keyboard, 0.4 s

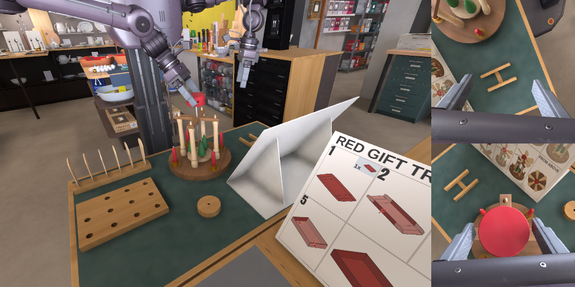R -74 221 696, 57 82 -8, -13 -1 -99, 80. L 95 201 832, -17 99 -1, -5 0 100, 84. Base. Camera 483, -1 50 87, 100 3 0

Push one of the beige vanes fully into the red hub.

R> a8 r16 w1 x40
